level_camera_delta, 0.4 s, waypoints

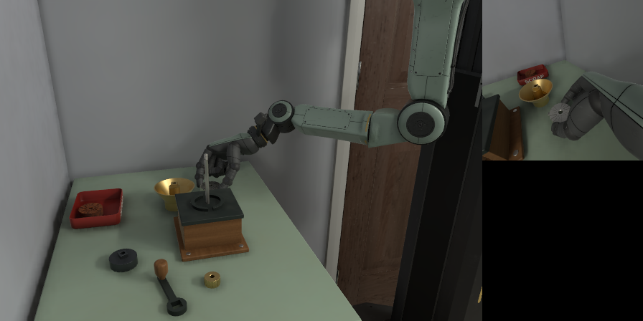R -80 469 972, -34 74 -58, -86 0 51, 29, tips 19 22 148, 19 88 150, 8 53 79, -13 50 71. Camera 504, 0 38 92, 100 0 0

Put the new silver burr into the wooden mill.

R500409474499476500485t502519496i502482497m500501496r500501496
